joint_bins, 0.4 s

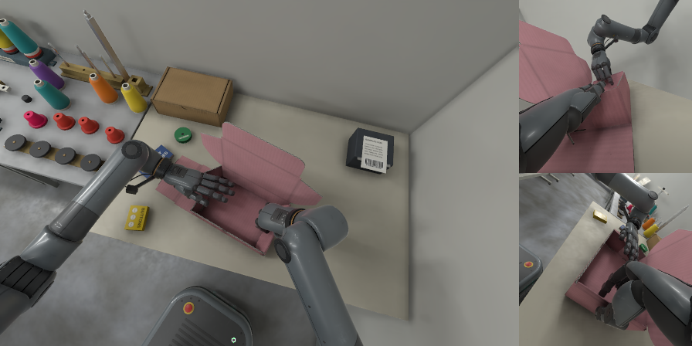R joints 39 32 -43 100 67 -79 -34, 529 -28 59, 1 -14 -99, 1 99 -14, 7, tips 17 28 123, 25 59 124, 6 44 70, -13 41 62. L joints 11 28 -1 86 95 -83 -60, 505 193 6, -13 -54 -83, -39 80 -46, 28, tips 57 -103 74, 33 -143 96, 6 -153 102, -22 -145 97. Torso joints 608. Base. Camera 410 -21 695, 35 16 -92, 51 -86 5

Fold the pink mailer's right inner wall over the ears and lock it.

102 133 158 131 164 152 90 0 128 132 127 128 124 127 128 128 125 128 129 125 128 128 128 128 128 128 128 74 128 128 128 128 128 128 128 128 128 128 128 128 128 128 128 128
